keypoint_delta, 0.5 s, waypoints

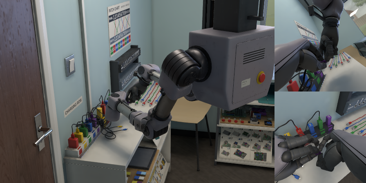R -63 685 1712, -35 81 -48, -44 30 84, 0, tips 14 35 109, 22 55 109, 5 45 62, -12 43 56, -28 41 50. L -77 673 1706, 21 59 78, -3 80 -59, 9, tips 19 -35 125, 21 -52 121, 5 -66 125, -11 -32 67, -26 -32 61. Base. Camera 785, -1 34 94, 100 3 0

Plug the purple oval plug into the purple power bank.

R500499500502499497498502504t501502499i500498499m500500503r500499502l500499502 L500500500500494505500508495t506467485i499522485r500500500l500499500 B500500500
